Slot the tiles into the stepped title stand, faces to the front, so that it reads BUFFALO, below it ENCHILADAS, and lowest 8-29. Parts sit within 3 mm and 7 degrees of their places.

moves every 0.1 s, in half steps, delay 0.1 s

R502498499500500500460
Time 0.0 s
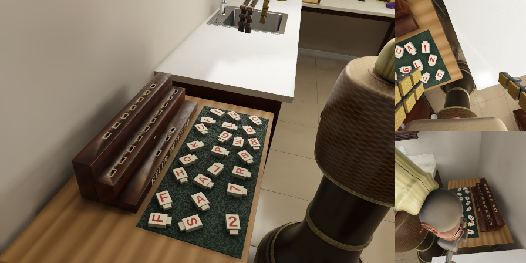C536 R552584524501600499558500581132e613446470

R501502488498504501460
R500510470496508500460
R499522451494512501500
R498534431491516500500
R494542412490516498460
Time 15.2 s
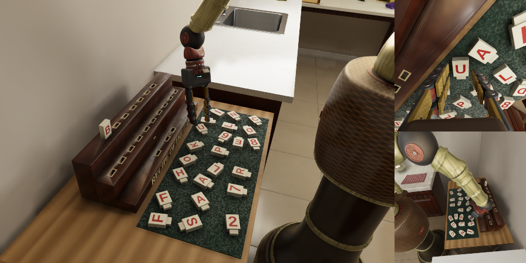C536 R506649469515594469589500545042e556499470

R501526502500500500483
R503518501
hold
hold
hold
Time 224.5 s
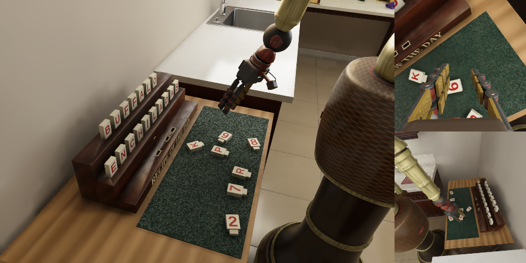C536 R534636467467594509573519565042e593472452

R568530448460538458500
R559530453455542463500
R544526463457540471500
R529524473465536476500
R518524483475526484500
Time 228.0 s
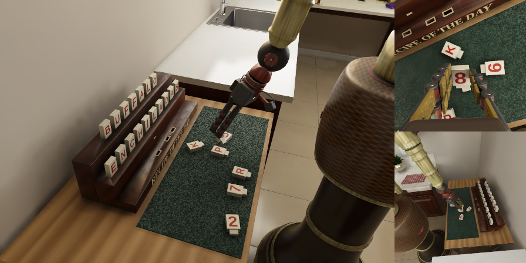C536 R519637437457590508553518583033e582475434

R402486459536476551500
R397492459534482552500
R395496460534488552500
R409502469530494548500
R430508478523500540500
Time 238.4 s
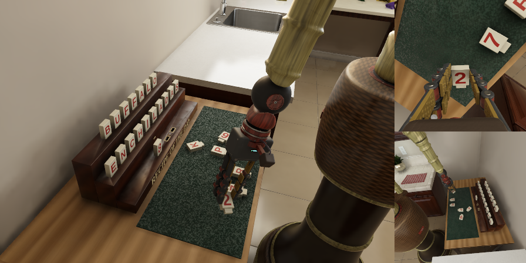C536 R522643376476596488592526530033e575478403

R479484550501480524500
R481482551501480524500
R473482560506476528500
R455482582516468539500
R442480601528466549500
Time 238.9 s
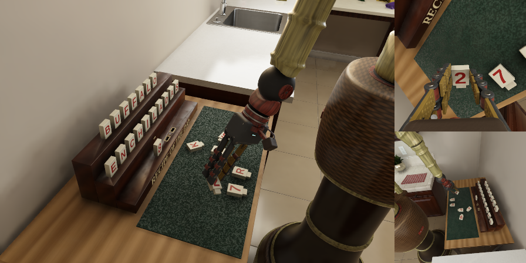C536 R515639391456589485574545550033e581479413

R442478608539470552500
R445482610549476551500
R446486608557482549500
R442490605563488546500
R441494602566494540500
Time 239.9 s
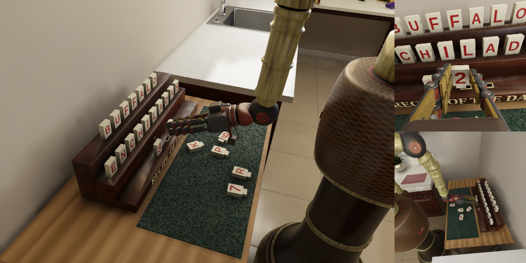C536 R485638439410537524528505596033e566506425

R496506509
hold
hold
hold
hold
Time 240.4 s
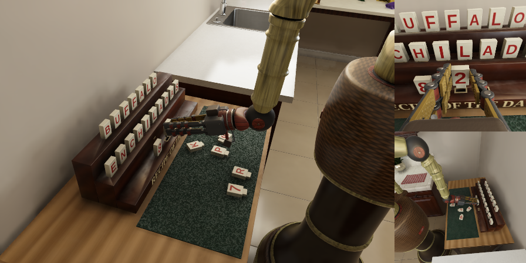C536 R484639441410535526528500596033e564511426

R500496500
R500494500
hold
hold
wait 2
R504500500
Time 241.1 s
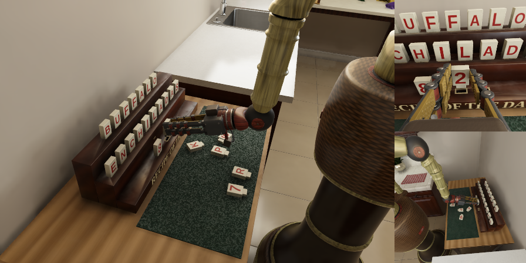C536 R484639441410535526528500596033e564511426

R504504500
R504506500
R504504500
R504504500
R503504501
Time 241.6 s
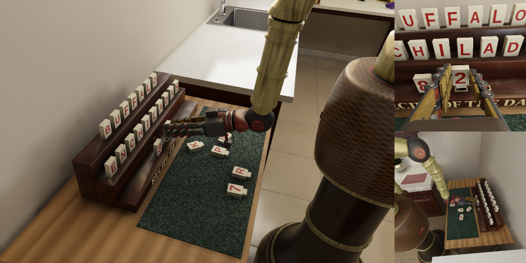C536 R484641441410535526528500596033e564513425

R503506501
R503506501
R502504499
R502504499
R503504501
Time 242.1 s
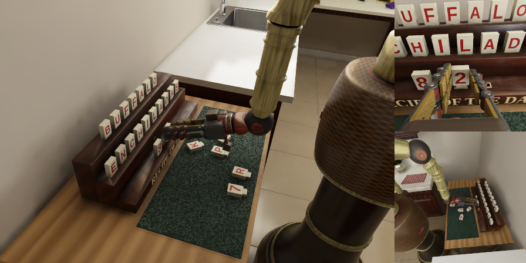C536 R484643441410534526528500596033e563515425

R503506501
R503506501
R503504501
hold
hold
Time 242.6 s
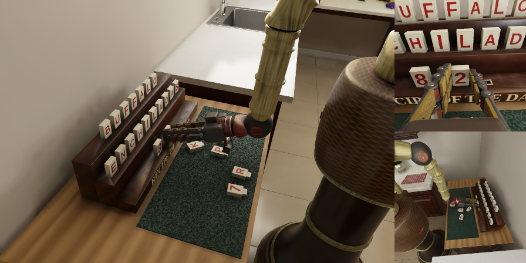C536 R484646441410534527528500596033e562518425

R503498501500500500510
R503498501500500500509
hold
hold
hold
hold
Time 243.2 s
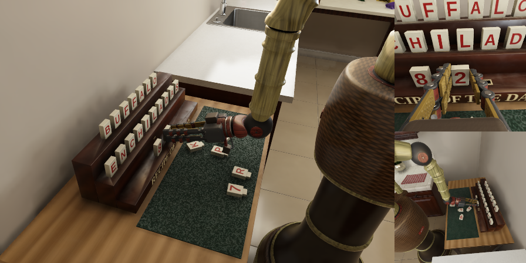C536 R484646441410534527528500596037e562518425

hold
hold
R511492499
R528486492
R545478492492502497500
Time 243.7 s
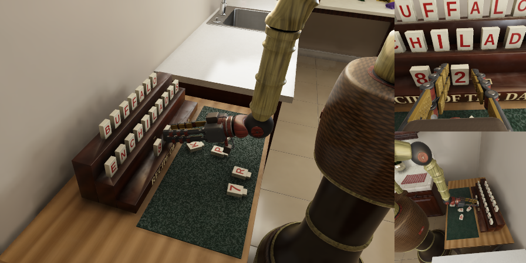C536 R485645441410534527528500596042e563517425

R557474497479504491500
R559472505462508484500
R560478516447516476500
R560488525441524470500e541410548
R560492527440530468500
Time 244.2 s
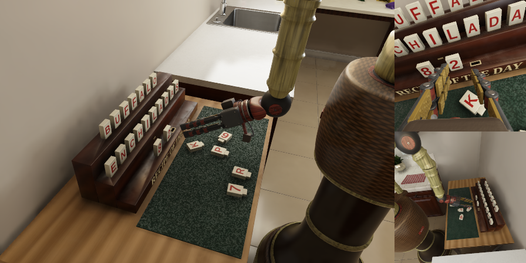C536 R500640441418554520538525589042e570501428

R558494528440536468500
R555498527443540469500
R552500527446544470500
R551502527449550468500
R550504530454554465500
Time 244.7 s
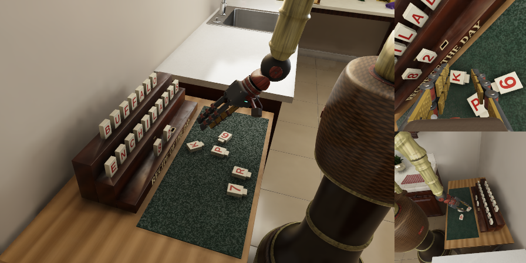C536 R514640448443582509574547548042e579482440

R553508531461558464500
R547508529469558467500
R538510525480550470500
R532512522484544474500
R525510516486538478500
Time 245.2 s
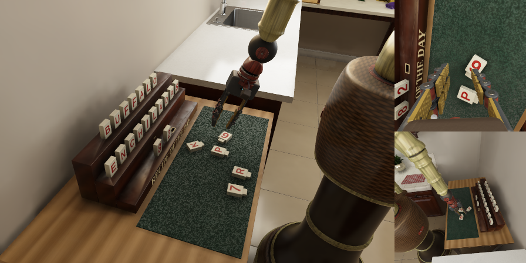C536 R526643455472596504596528493042e580477448

R515504512488526486500
R511504508488516495500
R512502505487510498500
R513500502487510498500
R508502503487510498500
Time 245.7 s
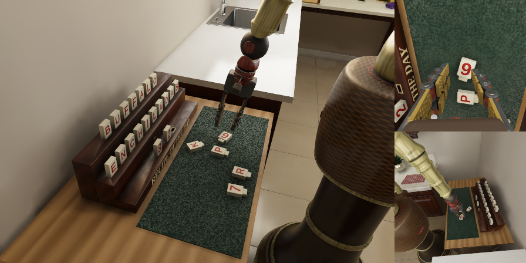C536 R529645457482598497594516471042e584480451

R504504503487510498500
R504502503490512498500
R508500503490512498500
R508502503483516498500
R511506503471522497500
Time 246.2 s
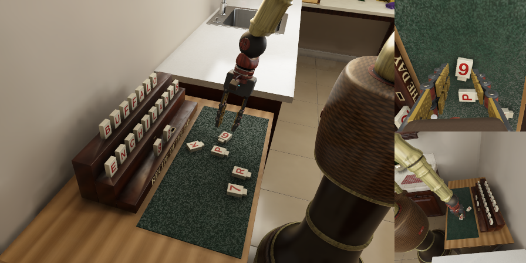C536 R529646458483598488591511459042e588484454

R508510503468524499500
R506514503478518500500
R505512502488510499500
R504506500496504500500
R504498498498502501500
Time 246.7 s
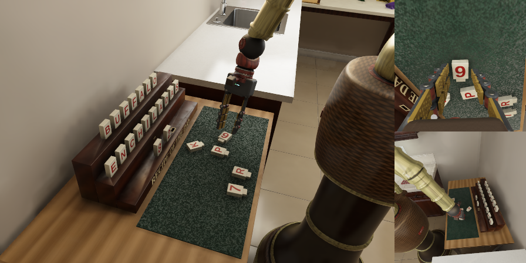C536 R531650458482594472583500445042e590491461

hold
hold
hold
hold
R504498503
hold
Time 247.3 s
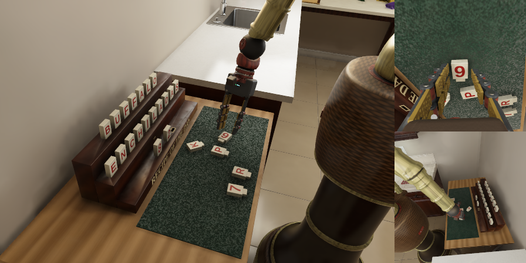C536 R531650458481594471583500444042e591491461

hold
R503496501
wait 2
R502500499
R502506499
R502516499
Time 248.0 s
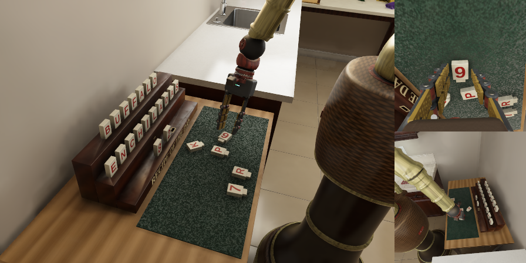C536 R531650458481594471583500444042e590492461

R503524501501500502483
R504518500
R503504501
R503496501500500500500
hold
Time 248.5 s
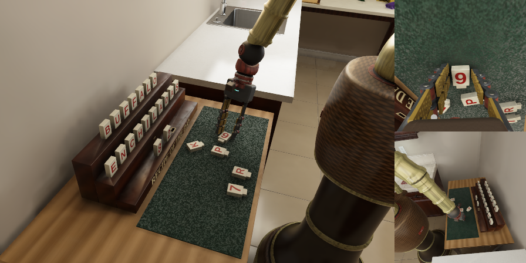C536 R530654458481594472583500444042e589496461

hold
hold
hold
hold
hold
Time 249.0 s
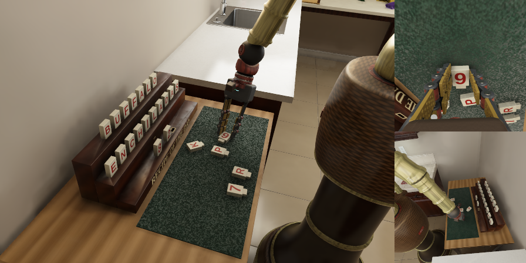C536 R531655458481594471583500444033e589495461

R503494501
R503476501
R502456499503498501500
R498454501517486502500
R498468501532474501500
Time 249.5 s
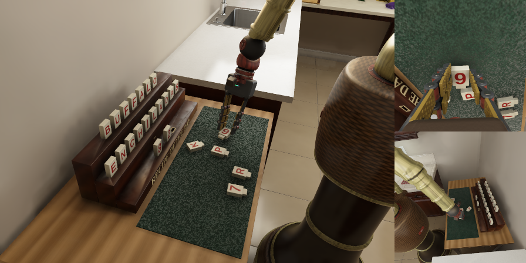C536 R531649459481594474584502446033e591492461

R493480499530474502500
R492488497522480502500e484484479
R496492500517484502500
R498490501516486505500
R500490500516486505500
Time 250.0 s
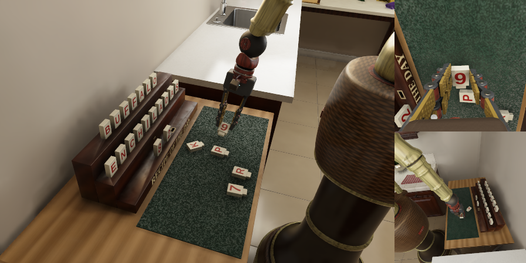C536 R529645458482598492593514465033e588484454

R500490500517486502500
R496492502517486502500
R485488497517474511500
R469478492520454525500
R458468488528440535500
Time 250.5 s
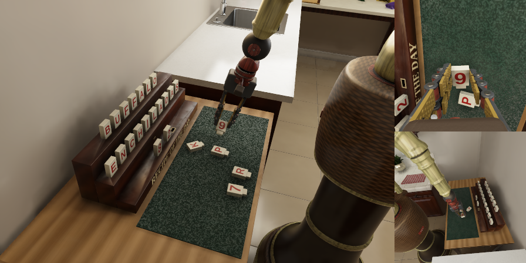C536 R525643458475597504596525487033e579477450

R456468489535438536500
R453474493540442533500
R444480493547444534500
R440482493554446535500
R442484492559450534500
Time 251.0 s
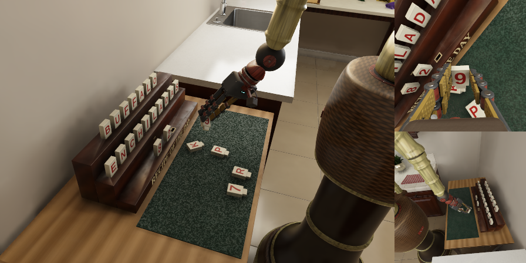C536 R511637455441580513573545551033e581479445

R442486492562454533500
R441492495565460533500
R442496497564466532500
R449504498560476527500
R458508502551484523500
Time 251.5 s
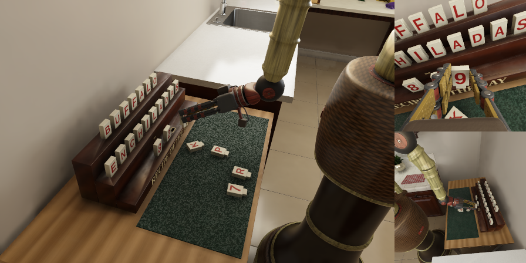C536 R494636453415548523535518592033e572496438

R472514503535492515500
R482514505520496508500
R493506504
R502500504503500501500
R504496503
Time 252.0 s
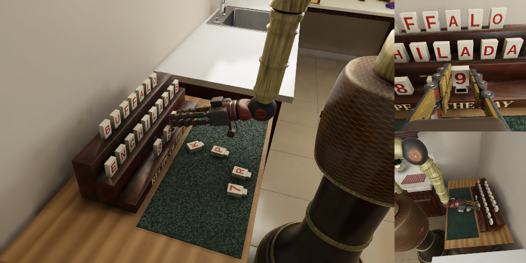C536 R488639453410535526528500596033e567511436

hold
R501498502
R501502502
R502504504
R504504503
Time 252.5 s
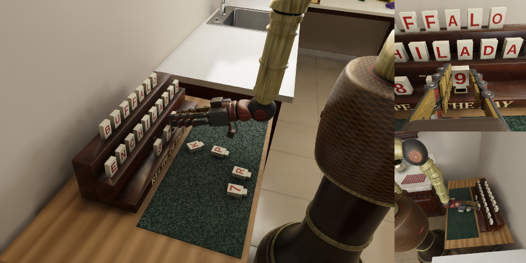C536 R487640454410534527528500596033e566512436

R504504500
R504506500
R503506501
R503504501
R503504501
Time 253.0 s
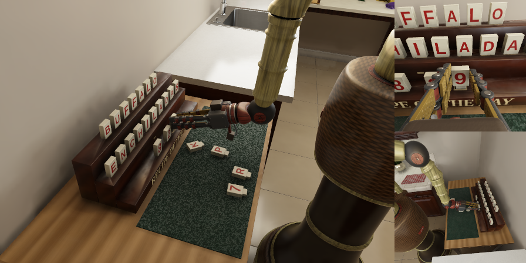C536 R488642454410534527529500596033e566514436

R503504501
R503506501
R503508501
R503506501
R503504501
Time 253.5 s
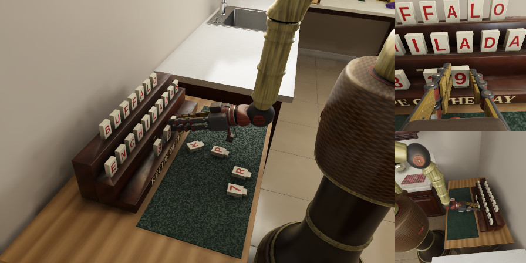C536 R487645454410534527528500596033e565516436

R503502501
R503500501
hold
hold
R504500503500500500510
R504500503500500500508
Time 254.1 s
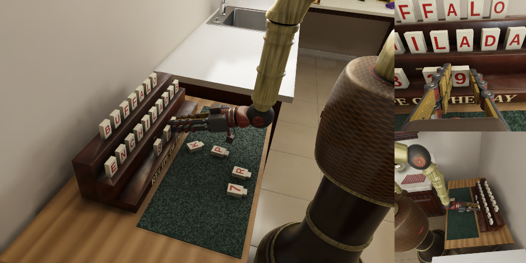C536 R487645454410534527528500596033e565518436

hold
hold
hold
R502494499
R507492496
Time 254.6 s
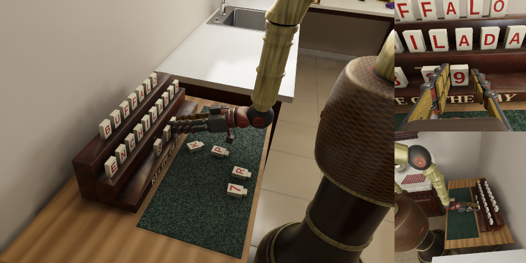C536 R487646454410534527529500596041e565518436

R520488494
R534484491
R548476488499500498500
R556468486496500493500
R559456483494500485500
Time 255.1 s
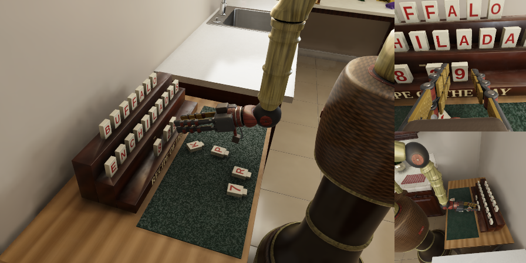C536 R494643452410535527528500596041e567514434

R559446483493500479500
R553436485495500478500
R546432489494502480500
R537436492494502485500
R528444492497500490500
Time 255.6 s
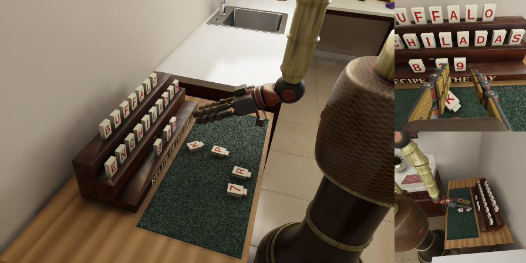C536 R508629448418551524529500596041e578489432

R518456495499500494500
R512470498
R506484499
hold
hold
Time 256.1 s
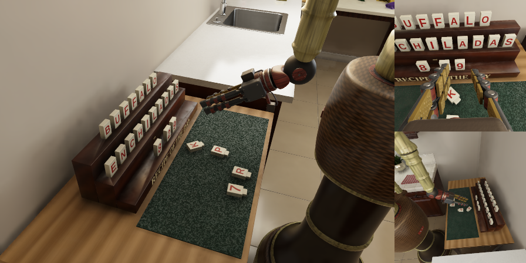C536 R512619446421556524529500596041e585477432

hold
hold
hold
hold
hold
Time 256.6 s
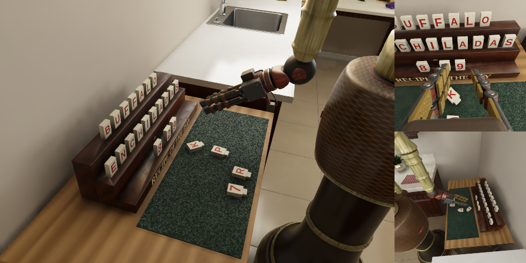C536 R512619446421556524529500596041e585477432

R503496501
hold
hold
hold
hold
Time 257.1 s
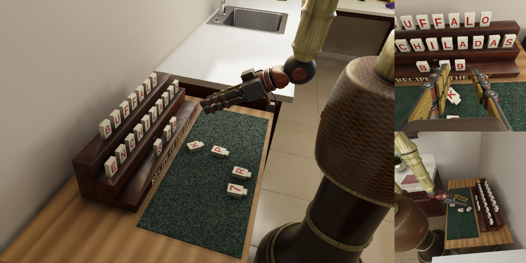C536 R512619446421556524529500596041e585477432

done
